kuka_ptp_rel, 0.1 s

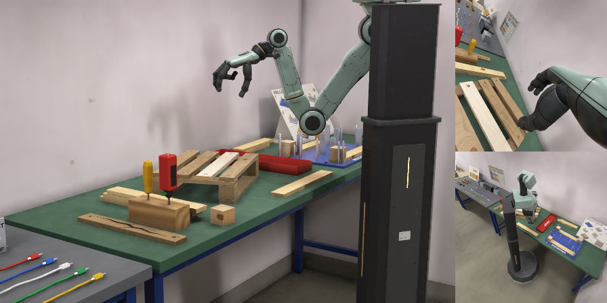R joints -67 28 135 12 -110 -9, 232 513 1212, 9 26 -96, 9 96 27, 70, tips 19 11 149, 31 101 150, 8 101 150, -13 49 80. Torso joints 714. Base. Camera -2083 1261 1496, 93 -30 -21, -30 -95 0

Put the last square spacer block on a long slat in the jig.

PTP_REL {A1 -3.88, A2 0.53, A3 -2.28, A4 -0.78, A5 0.92, A6 -0.24}
GRIP(70.6)
